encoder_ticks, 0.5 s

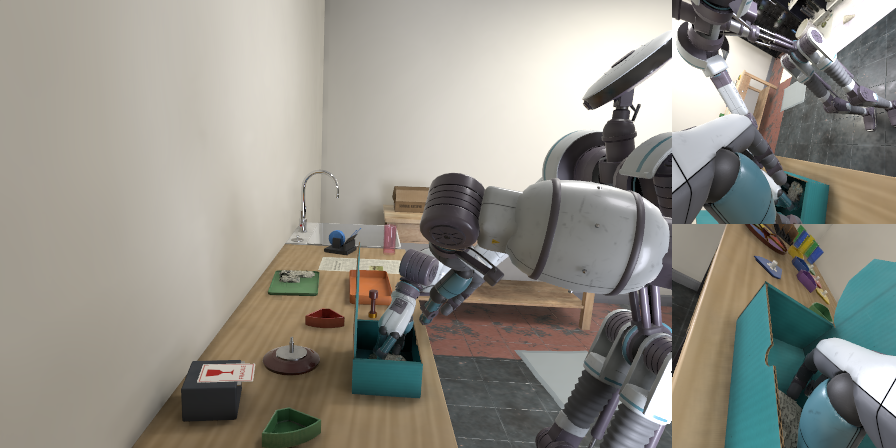R joints 47 22 -51 106 30 -72 0, 631 66 16, 14 -11 -98, 59 81 0, 36, tips 21 20 142, 23 98 143, 9 55 86. L joints 81 71 -62 92 129 -93 -124, 604 400 281, 31 -35 -88, 74 67 -1, 24, tips 21 -27 153, 22 -89 155, 9 -54 93. Torso joints 538. Base. Camera 829 1202 598, -5 -98 -20, -100 4 3
2582,2294,1467,3257,2389,1227,2048,36,21,20,142,23,98,143,9,55,86,2973,2855,1343,3100,3512,995,639,24,21,-27,153,22,-89,155,9,-54,93,538,0,0,2048

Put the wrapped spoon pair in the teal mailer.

2614,2290,1482,3293,2413,1168,2061,37,23,19,141,22,98,144,9,55,92,2973,2855,1343,3099,3512,995,639,24,21,-27,154,22,-89,155,9,-54,92,538,0,0,2048
